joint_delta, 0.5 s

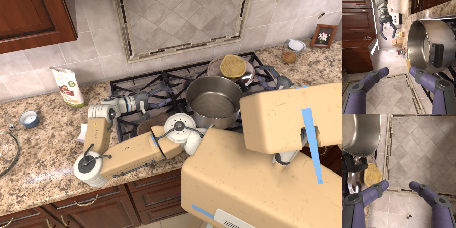R joints 57 2 -54 78 -26 -15 52, 520 164 273, 44 89 -14, 6 12 99, 36, tips 0 -27 146, 0 26 147. L joints 107 144 -99 122 -39 53 58, 227 450 273, 78 -60 -16, -12 9 -99, 36, tips 0 26 146, 0 -26 146. Torso joints 603. Camera -375 73 1061, 52 32 -79, 49 -87 -3

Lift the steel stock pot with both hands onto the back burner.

R490490527503482488482501t500500500i500500500 L476499498503537505513499t500500500i500500501 T453
